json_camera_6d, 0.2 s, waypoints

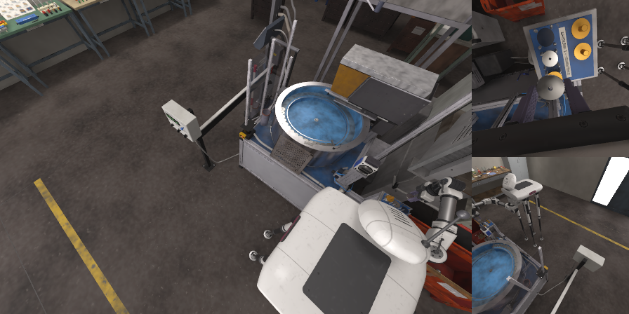R 1086 245 1052, 1 47 88, -64 68 -36, 45. Base. Camera 1235, -1 -47 -88
{"arm": {"position": [1.086, 0.245, 1.052], "rotation": [0.766, 0.561, -0.312, -0.642, 0.678, -0.358], "gripper": 0.045}, "base": [0.000, 0.000, 0.000]}

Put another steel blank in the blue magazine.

{"arm": {"position": [1.096, 0.281, 1.091], "rotation": [0.761, 0.566, -0.318, -0.649, 0.673, -0.354], "gripper": 0.035}, "base": [0.000, 0.000, 0.000]}
